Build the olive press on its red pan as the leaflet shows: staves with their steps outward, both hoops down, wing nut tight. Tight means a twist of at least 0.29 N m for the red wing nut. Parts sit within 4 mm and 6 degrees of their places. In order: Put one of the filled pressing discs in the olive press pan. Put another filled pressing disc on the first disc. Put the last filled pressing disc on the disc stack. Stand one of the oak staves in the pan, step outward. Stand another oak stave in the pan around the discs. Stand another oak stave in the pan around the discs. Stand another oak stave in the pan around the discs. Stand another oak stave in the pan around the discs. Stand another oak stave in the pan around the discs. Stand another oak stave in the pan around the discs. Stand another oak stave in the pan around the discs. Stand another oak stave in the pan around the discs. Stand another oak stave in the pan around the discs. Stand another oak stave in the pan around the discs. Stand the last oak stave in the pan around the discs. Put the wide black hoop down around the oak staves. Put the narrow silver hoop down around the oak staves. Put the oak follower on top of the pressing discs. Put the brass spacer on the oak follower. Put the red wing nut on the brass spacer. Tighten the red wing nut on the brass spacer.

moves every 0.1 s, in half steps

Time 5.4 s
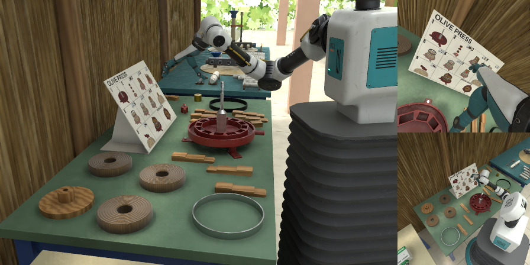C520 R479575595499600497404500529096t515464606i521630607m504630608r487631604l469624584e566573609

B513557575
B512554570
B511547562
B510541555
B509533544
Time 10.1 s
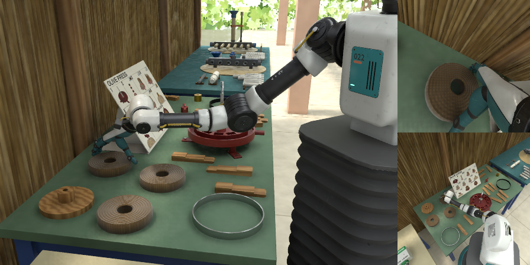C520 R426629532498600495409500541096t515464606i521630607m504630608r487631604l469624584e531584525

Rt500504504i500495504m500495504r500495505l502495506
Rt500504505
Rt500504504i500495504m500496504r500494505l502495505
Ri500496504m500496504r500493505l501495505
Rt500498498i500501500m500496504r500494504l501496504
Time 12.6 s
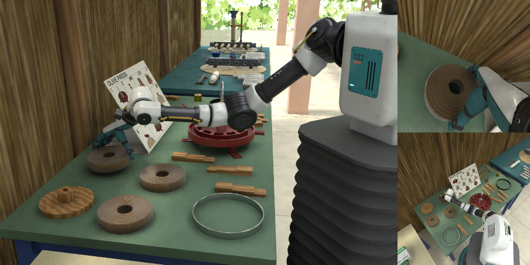C520 R426622532496599490409500540096t516477617i522623613m503616620r488613618l473607600e531583529

R508402506484490507500
R510384513488480505500
R514378517493472502500t499531508m502480504
R516374518499466502500
R517372517500464500500
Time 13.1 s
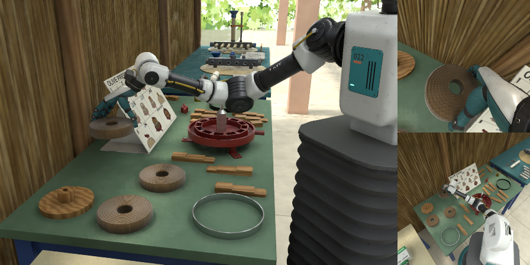C520 R429594536497599484402500520096t515477617i522622613m503616620r488613618l473607600e532574546

R519370518500464500500t499530508
R517370520497464500500
R519374524497460500500
R522384526500456500500t498529508i498472510m502479504
R525402529500450500500
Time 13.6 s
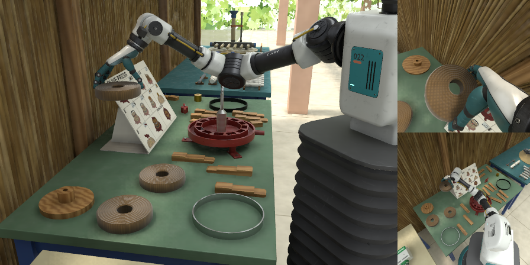C520 R434565542503599484401500485096t515476617i522622614m503615621r488613618l473607600e528557557

R528422529499446502500
R528446529497446500500t499528508i498472509
R528464529498446499500
R527478527500448500500
R524488525500452500500
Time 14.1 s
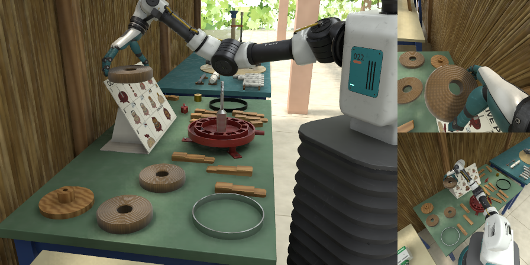C520 R440556550510599486419500441096t515476617i522622614m503615621r488613618l473607600e523545556

R520492520500464500500
R517494511500476500500
R512494505500488500500
hold
hold
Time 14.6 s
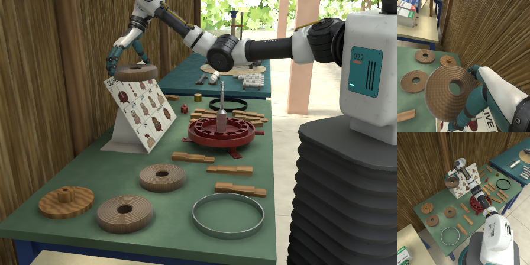C520 R442556552512599488429500430096t515476617i522622614m503615621r488613618l473608600e520541553

Ri497471509m503479504
hold
hold
hold
R508494499
hold
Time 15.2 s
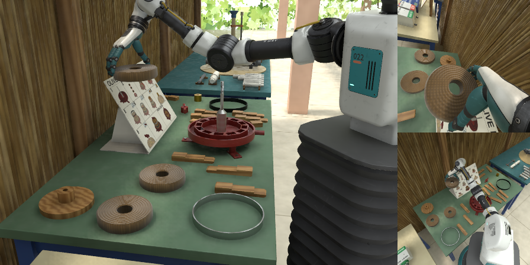C520 R442556552512599488429500430096t515476617i522622614m504615621r488613618l472608600e520541554

hold
R505494497t500529508i496471509m502478503
hold
hold
B499502496
B495508485
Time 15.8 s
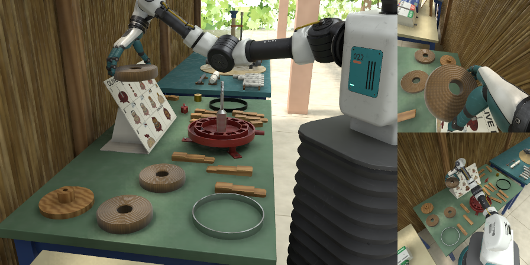C520 R442556553512598488428500430096t516476617i521622614m503615621r488613618l472608600e521542554

B490517469
B486525455
B483531442
R512492495499500502500i497470509m503477503 B481536434
B480538431
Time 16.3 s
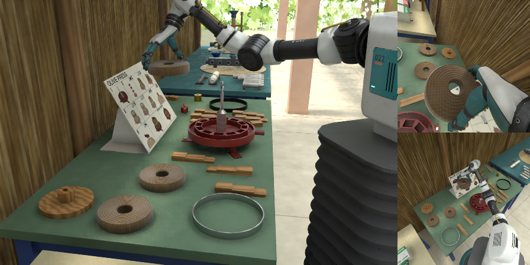C520 R473555572510599486417500444096t516476617i521622614m503615621r488613618l472608599e550542561

B480538431
B482535436
B485529445
B488523457
Rt497529508i498469509 B491515472
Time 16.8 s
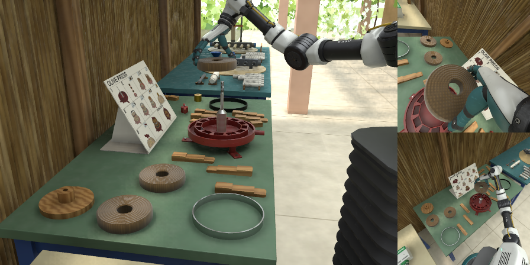C520 R514555588506598484407500463096t516476617i521622614m503615621r488613618l472609599e586542560

B496506488
hold
hold
hold
hold
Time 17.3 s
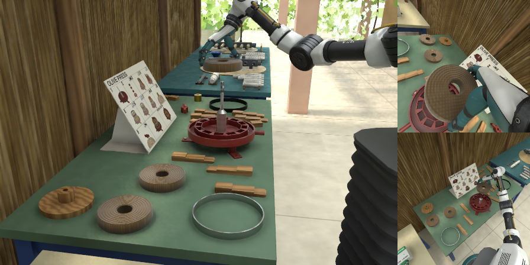C520 R517556591506598483406500465096t515476617i522621614m504615621r488613618l472609599e590542560

hold
hold
hold
hold
hold
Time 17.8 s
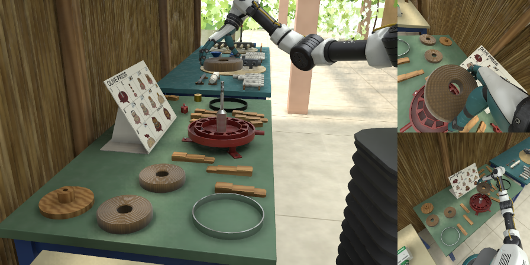C520 R518556590506598484406500465096t515476617i522621614m504615621r488613618l472609599e590542560

hold
R505504497500500503500
R506516499
R507524501502500504500
R506526499502500504500
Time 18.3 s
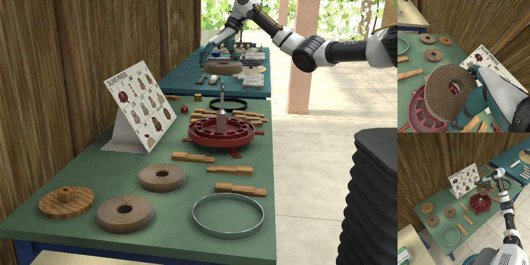C520 R517559590504599484406498465096t515476617i522621614m504615621r488613618l472609599e593544561

R506524499
R504518498i497468509m503477503
R505508497
R504500495
hold
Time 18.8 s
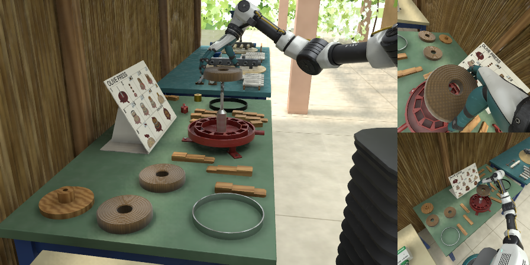C520 R518564591503599485406498465096t515476617i522621614m504615621r488613618l472609599e596546562

hold
R503512487
R501534480500500503500
R502560486
R502576494
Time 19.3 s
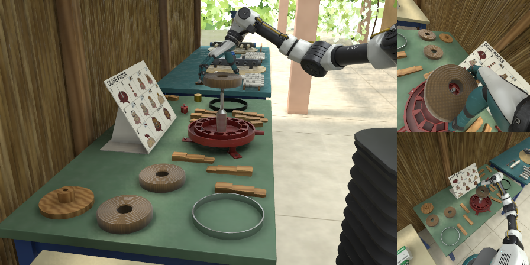C520 R517572589502599485406497465096t515476617i522621614m504615621r488613618l472609599e601548564

R503586497
R504588495
R504572495
R505556497
R504540498
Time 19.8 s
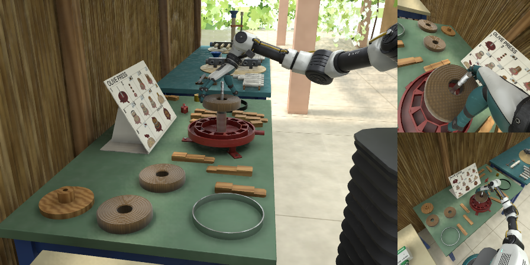C520 R517593589502599485406497465096t515476617i522621614m504615621r488613618l472609599e604555563

R504532498
R503526497
R503526497
R504526495
R504526495
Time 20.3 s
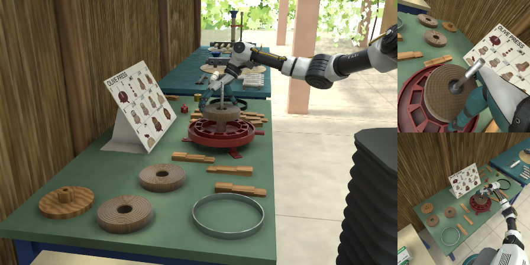C520 R517602589502599485406497465096t515476617i522621614m504615621r488613618l472609599e603558561

R503528497t498529508i496467509m503478503
R503526497
R503526497
R503526497
R503524497
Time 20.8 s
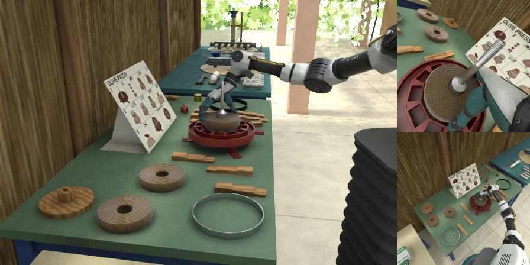C520 R517610589502599485406497465096t515476617i521621614m504615621r488613618l472609599e602562558

R504518495
R504508495
hold
hold
R503498497t499516506i498484506m502489502l500501500
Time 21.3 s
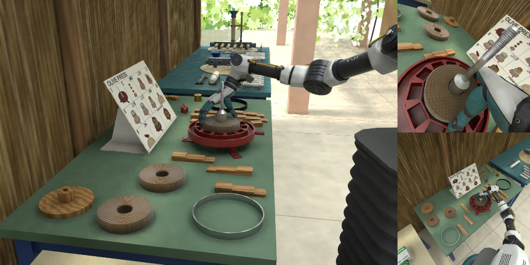C520 R517613589502599485406496465096t515476617i521621614m504615621r488613618l472609599e601563558

Rt500501500i500500501m500500501
Rt501498499i500502499m500502499r500502499l500502499
Rt502496497i499503497m500503497r500505497l500504497
Rt500491494i499507493m500509491r500511492l499512488
R504496495501500498500t499489488m500514487r500514489l498514485
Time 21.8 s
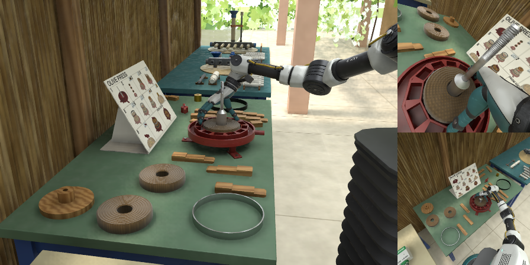C520 R517614589502599485406497465096t516468612i521628609m504623615r487621613l472617593e601563557

Rt498493492i500504496m500511490r500510492
Rr500508494l498506493
Rm500501499
hold
hold
Rr500500499
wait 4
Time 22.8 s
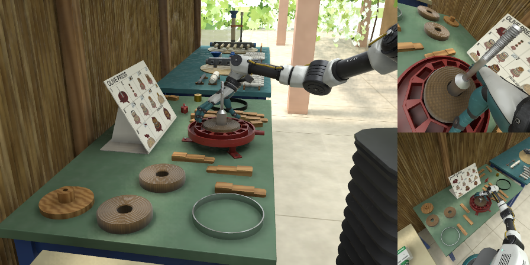C520 R517614589503599485406497465096t515464606i521630607m504631608r487631604l470624585e601563557

R501494498
hold
hold
hold
R504478498
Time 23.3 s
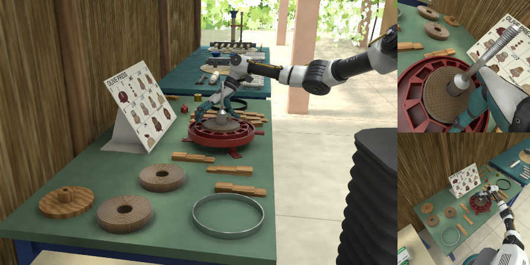C520 R517613589503599485406497465096t515464606i521630607m504631608r487631604l470624585e600563557

R504456498
R504426498
R504406495
R498388490500502500500
R490378481500504497500
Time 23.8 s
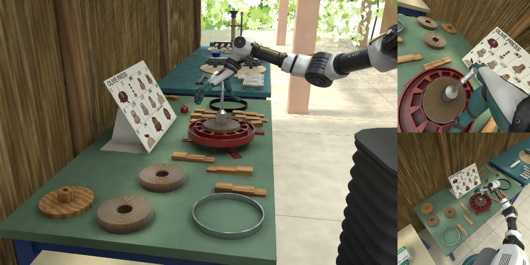C520 R516593588503599485406497466096t515464606i521630607m504631608r487631604l470624585e603557561

R474378468501508496500
R463388454501512493500
R454402443502516491500
R450418438503518490500
R448450431504518493500
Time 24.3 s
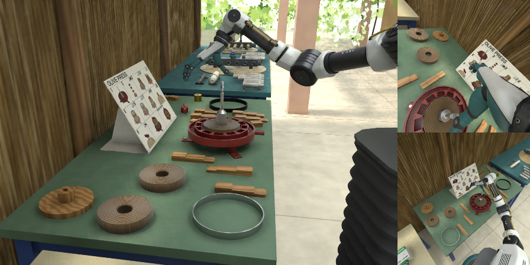C520 R505568576508599486403505478096t515464606i521630607m504631608r487631604l470624585e589554555

R446480424505518494500
R444512414505518494500
R439526405505518497500
R440530397506518499500
R441524393507518501500
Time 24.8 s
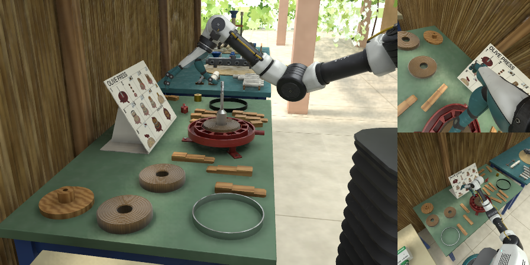C520 R490573553509599489400508495096t515464606i521630607m504631608r487631604l470624585e575562538

R445524391506518502500
R450532395506518505500
R457554404506516505500
R464576412506512505500
R472592422503510505500
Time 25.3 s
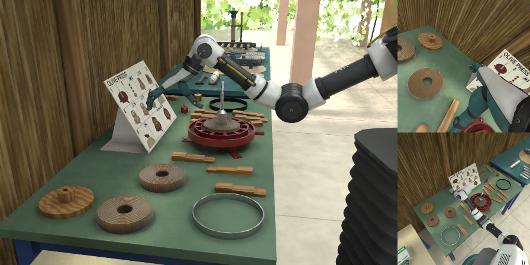C520 R478586529504600493400505509096t515464606i521630607m504631608r487631604l470624585e568572515

R475598427502510507500
R477592434502510507500
R479578441505508507500
R486558454503506505500
R492540470502504504500
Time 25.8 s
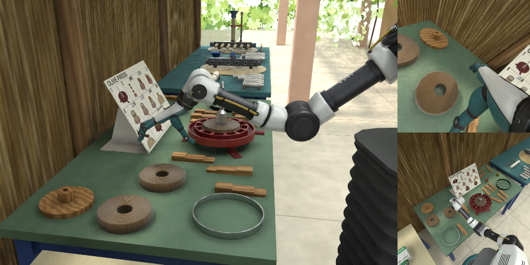C520 R472607515499600495401500516096t515464606i521630607m504631608r487631604l470624585e571581500

R496520483
R499508492
hold
hold
hold
R501512496
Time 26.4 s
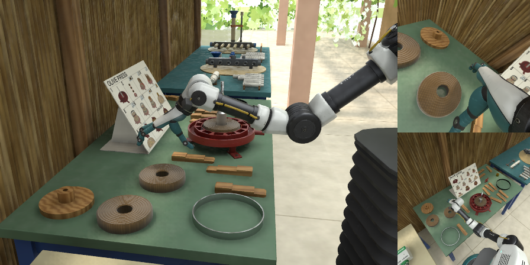C520 R471610513498600495401499516096t515464606i521630607m504631608r487631604l470624585e572582498

R502530494
R502550491501502498500
R501556490
R502552488
R501540490
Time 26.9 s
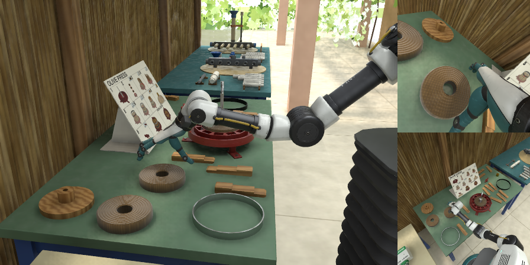C520 R471623512499600495401500517096t515464606i521630607m504631608r487631604l470624585e573584496

R500532487
R500528487
R502524488
R502518491
R502508494
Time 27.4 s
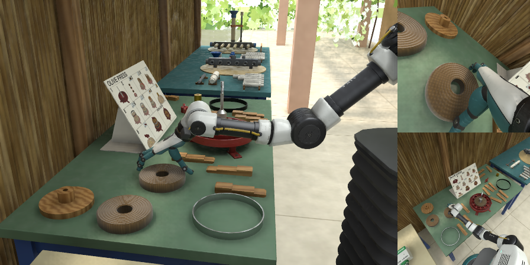C520 R471630509499600495401500517096t515464606i521630607m504631608r487631604l470624585e574585494

hold
R501496498
Rt500504505i500495505m500495505r500495505l502495506
Rt500505505
Ri500494505m500495504r500495504l501495505
Rt500499498i500497501m500494504r500494504l501495505
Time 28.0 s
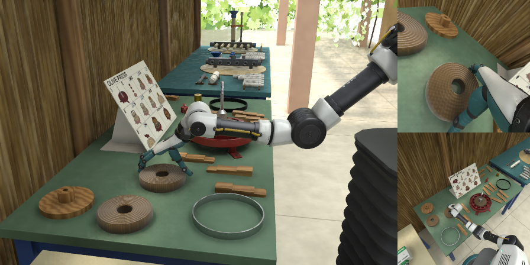C520 R471630509499600495401500517096t515466609i521626611m504625613r487625609l472617592e574585494

Ri500498501m500495504r500495504l500495505
Rm500495504r500496504l500495504
Ri501500500m500495504r500496503l500495504
Rm500495504r500495504l500495503
Rt500504503i500496502m500498500r500497502l500503498
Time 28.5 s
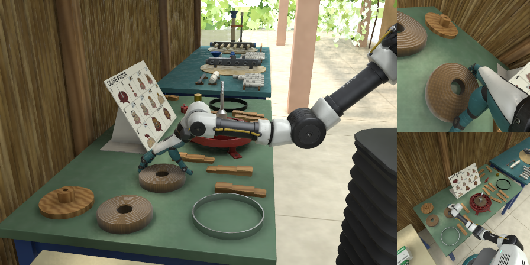C520 R470630509499600495401500517096t515464607i521625611m504619618r488618615l472609599e574585494

Rt500517511i499488506m500494501
Rt501529515i499481508m500489501
Rt501533514i500479509m501486503
Rt501531511i500474510m501481505r500498501l500498501
Rt501533511i500472511m501480505r500495503l500496503
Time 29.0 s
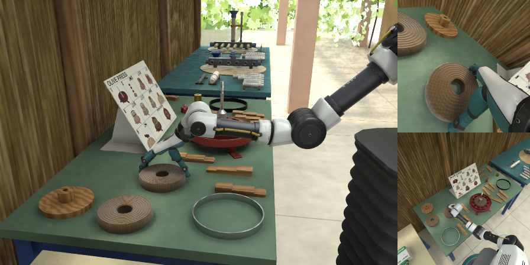C520 R471629509499600495402499517096t516473615i521622613m503617618r488616616l472611597e574585494

Rt500533511m501481505
hold
hold
hold
R503490497t500531510m501480504
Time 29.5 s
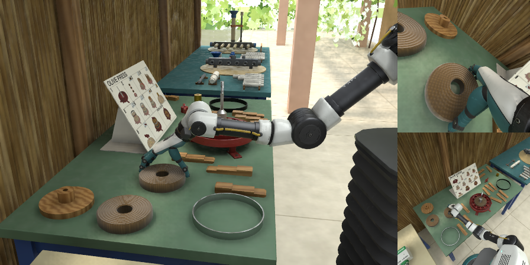C520 R471629509498600495402499517096t515475617i521623613m503617619r488612618l472608600e574585494

R503478497498498499500
R501462498494498501500t499529509i499471510
R502446501490500502500
R505428507485500503500t498529509
R511414515483496502500
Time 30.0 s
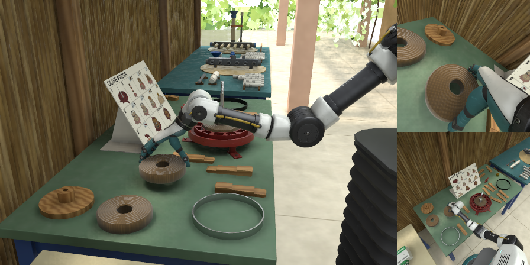C520 R471619510498599487401500516096t515474616i522622614m503617620r488612619l472608600e574585497

R522408536487492503500t498527508m502479504
R532404553493490502500
R540400565497488500500
R542396569498486499500i498470510
R543394570500486500500
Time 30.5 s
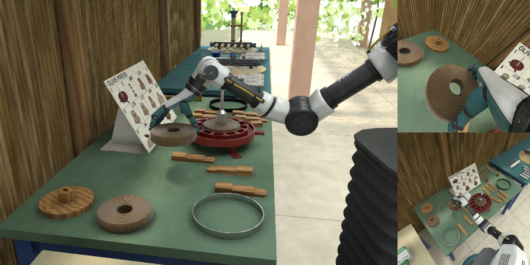C520 R480596524499599483400500507096t515475617i522622614m504617620r488612619l472608600e575582513

R545394571500486500500
R545394571500486500500m502477504
R545394574500486500500
R548404577498486499500
R552412585497484500500
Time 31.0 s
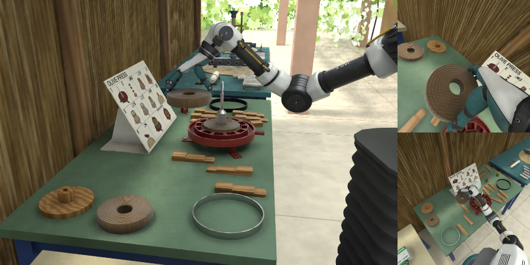C520 R491572543502599483400501494096t515475617i522622614m504617620r488612619l472608600e578570535

R556430592497482500500i497468510m502476504
R561442598500482500500
R564462601500482500500
R566474605500480500500
R566486605500480500500
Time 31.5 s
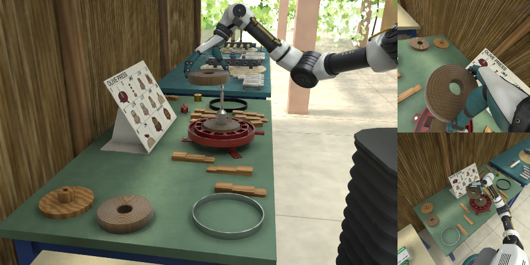C520 R507562569504599484403500477096t516475617i522622614m504616620r488612619l472608600e590555555

R563490599499480502500
R555494587497484500500
R546496570498488499500
R531506541501492498500
R517512520i497467510m502475504
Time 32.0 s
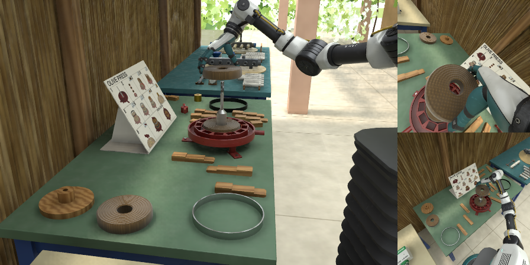C520 R517563587506598484406500466096t516475617i522622614m504616620r488612619l472608600e595546561

R509510505500498500500
R507502501
hold
hold
hold
R503510497503500503500i497466510
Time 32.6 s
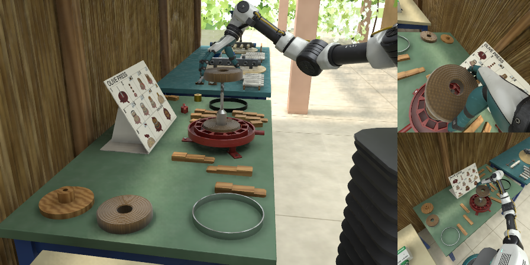C520 R518565588506598484406500465096t516475617i522622614m504616620r488612619l472608600e596546562

R501532498505498507500
R503558500
R504572498502500504500
R504582498
R504582498
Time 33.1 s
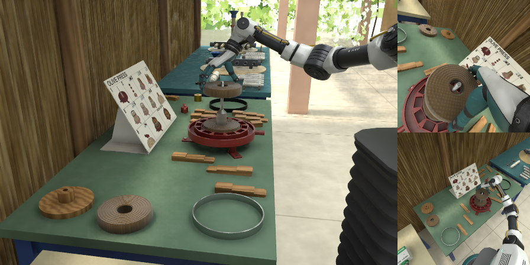C520 R517581589503599486406498465096t516475617i522622614m503616620r488612619l472608600e603551564

R504572495
R504558495
R503540497
R503532497i498465510m502477504
R505526497
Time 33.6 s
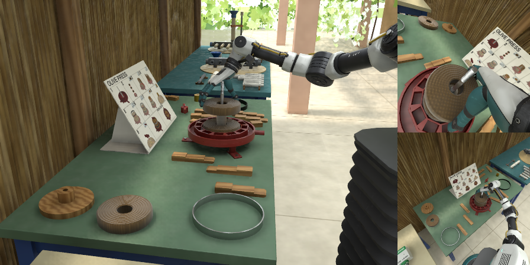C520 R517596589503599486406498465096t516475617i522622614m503616620r488612619l472608600e604557562

R505526497
R503526497
R503526497
R503524497
R504524498
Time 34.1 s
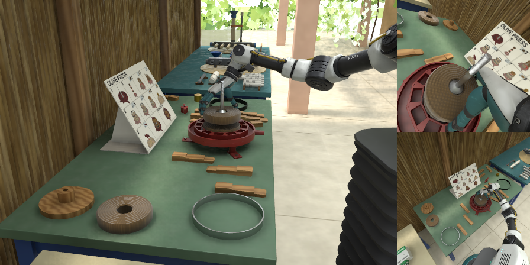C520 R517605589503599486406498465096t516475617i522622614m503616621r488612619l472608600e603560560

R504522495
R504516495t498527508i497464510
hold
R504498498
hold
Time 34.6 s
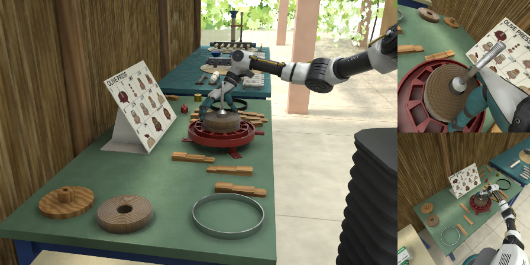C520 R517609589503599486406498465096t516475617i522622614m503616621r488612619l472608600e603561559

hold
R503498497t500523508i498474509m502483503
Rt499507503i499491504m501494502l500501500
Rt499499499i500501499m500501499r500501499l500501499
Rt502497498i500503498m500503498r500504498l500503498
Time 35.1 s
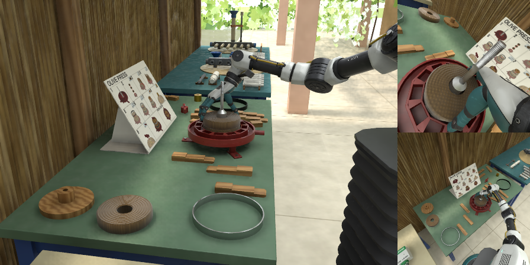C520 R518609589503599486407498465096t517474616i522625612m504619619r488613618l472609599e602561559

Rt503495496i500504497m500504497r500506496l500505496
Rt496489489i499506493m500512488r500513490l499514487
Rt495491489l498511489
Rt496494491i499502497r500509493
Rt500499497m501502498r500506495l499504495
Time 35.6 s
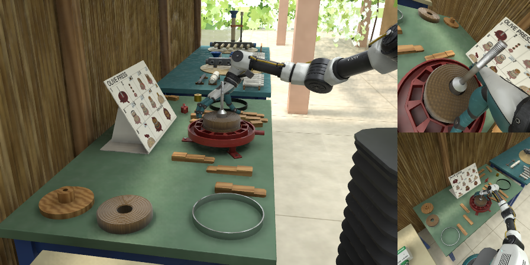C520 R517609589503599486406498465096t513463605i521631606m503631607r487627607l471621588e602561559

Rt501500501l499504495
R504492498t502500501
R504476498r500501499
R503454497
R503424497
